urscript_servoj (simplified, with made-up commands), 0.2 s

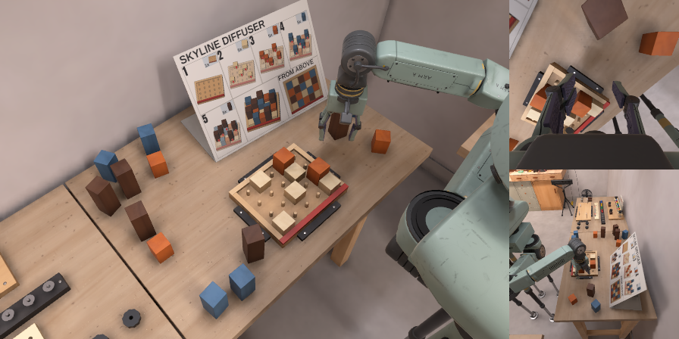R joints 86 108 -69 122 -63 96 -91, 571 -124 974, 1 1 -100, -74 -67 -1, 62. Torso joints 618. Base. Camera 168 457 1749, 46 -36 -81, -62 -79 0
servoj([1.5069, 1.8878, -1.2029, 2.1349, -1.1052, 1.6827, -1.5868])
rq_move(123)
set_torso([0.618])
set_base([0.000, 0.000, 0.0000])

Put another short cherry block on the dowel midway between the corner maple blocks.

servoj([1.6364, 1.8689, -1.1994, 2.1223, -1.1189, 1.7077, -1.7313])
set_base([0.000, 0.000, 0.0002])
